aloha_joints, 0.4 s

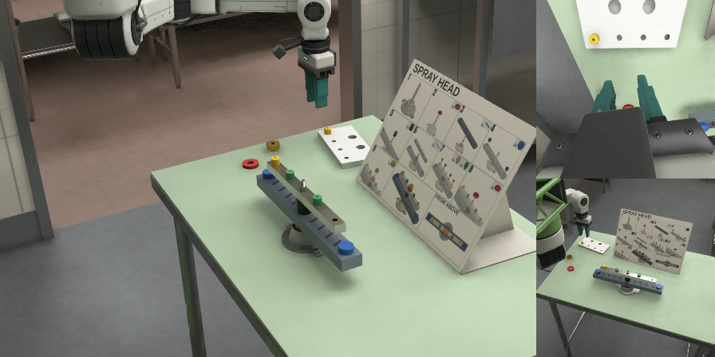R joints -59 82 93 86 -82 -87 -27, 826 120 140, -1 0 -100, 0 -100 0, 34. Torso joints 494. Base. Camera -1 -1540 935, 34 81 -47, 91 -41 -6
[-1.035, 1.424, 1.622, 1.507, -1.434, -1.520, -0.477, 0.36, 0.494, 0.000, 0.000, 0.000]

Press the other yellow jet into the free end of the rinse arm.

[-0.964, 1.352, 1.624, 1.198, -1.385, -1.448, -0.250, 0.36, 0.493, 0.000, 0.000, 0.000]
